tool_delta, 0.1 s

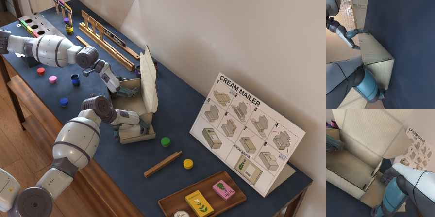R -146 1303 1133, 3 100 1, 97 -4 26, 85, tips 21 5 153, 30 110 155, 6 112 155. L -152 1293 1416, 80 53 29, -28 -10 95, 28, tips 21 -34 153, 29 -84 154, 6 -80 154. Base. Camera 1324, 0 71 70, 100 0 0

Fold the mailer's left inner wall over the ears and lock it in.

R500501506502500500499t500500500i500499500m499498501 L497507504504495501501t501501500i500499500m500504500
